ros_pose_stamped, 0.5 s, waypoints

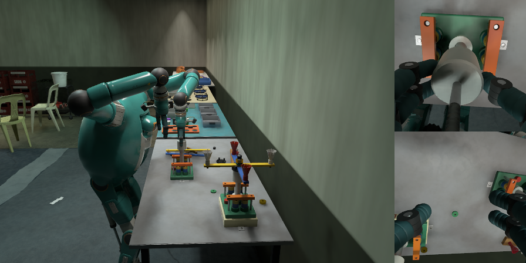R 314 -346 1137, -1 21 -98, -40 90 20, 60, tips 0 -39 145, 12 37 147, -12 38 146. L 332 -33 981, 1 3 -100, 17 -98 -3, 39, tips 0 27 145, 12 -30 146, -12 -28 146. Base. Camera 605 -1543 1506, -12 95 -29, 99 13 1
right_pose: {position: {x: 0.3137, y: -0.3462, z: 1.1371}, orientation: {x: -0.202, y: 0.974, z: 0.104, w: 0.019}}
right_gripper: {position: 0.0596}
right_thumb: {thumb_x: 0.0000, thumb_y: -0.0392, thumb_z: 0.1454}
right_index: {index_x: 0.0115, index_y: 0.0374, index_z: 0.1468}
right_middle: {middle_x: -0.0115, middle_y: 0.0376, middle_z: 0.1464}
left_pose: {position: {x: 0.3321, y: -0.0328, z: 0.9813}, orientation: {x: -0.996, y: -0.086, z: -0.006, w: 0.014}}
left_gripper: {position: 0.0387}
left_thumb: {thumb_x: 0.0000, thumb_y: 0.0270, thumb_z: 0.1448}
left_index: {index_x: 0.0115, index_y: -0.0296, index_z: 0.1465}
left_middle: {middle_x: -0.0115, middle_y: -0.0279, middle_z: 0.1465}
base: {forward: 0.0000, left: 0.0000, turn_left: 0.000}

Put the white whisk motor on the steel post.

right_pose: {position: {x: 0.3137, y: -0.3460, z: 1.1372}, orientation: {x: -0.203, y: 0.974, z: 0.104, w: 0.019}}
right_gripper: {position: 0.0599}
right_thumb: {thumb_x: 0.0000, thumb_y: -0.0394, thumb_z: 0.1454}
right_index: {index_x: 0.0115, index_y: 0.0378, index_z: 0.1468}
right_middle: {middle_x: -0.0115, middle_y: 0.0375, middle_z: 0.1465}
left_pose: {position: {x: 0.3314, y: -0.0328, z: 0.9696}, orientation: {x: -0.996, y: -0.086, z: -0.005, w: 0.014}}
left_gripper: {position: 0.0239}
left_thumb: {thumb_x: 0.0000, thumb_y: -0.0086, thumb_z: 0.1271}
left_index: {index_x: 0.0115, index_y: 0.0024, index_z: 0.1345}
left_middle: {middle_x: -0.0115, middle_y: 0.0030, middle_z: 0.1345}
base: {forward: -0.0002, left: 0.0000, turn_left: 0.000}
